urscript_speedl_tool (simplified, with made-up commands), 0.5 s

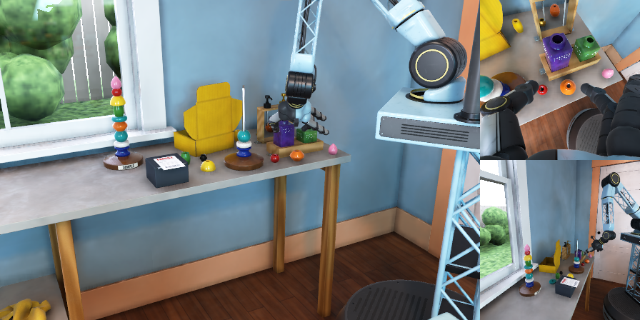R 184 524 1749, -1 72 69, 100 -2 3, 81, tips 0 -53 176, 30 123 159, 0 51 178, -30 125 157. Camera 666, 0 35 94, 100 1 0

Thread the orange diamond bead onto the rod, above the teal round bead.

speedl(in_tool([-0.042, 0.049, 0.080, 0.00, 0.00, 0.00]), a=5)
rq_move(118)
set_thumb([0.000, 0.000, 0.000])
set_index([0.000, 0.000, 0.000])
set_middle([0.000, 0.000, 0.000])
set_ring([0.000, 0.000, 0.000])
